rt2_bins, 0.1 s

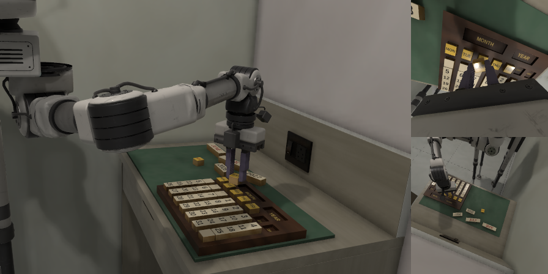R 661 -147 81, 0 1 -100, 55 -84 0, 24. Camera 240 -971 437, 36 89 -28, 93 -36 5

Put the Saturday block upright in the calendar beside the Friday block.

0 128 107 127 127 128 104 220
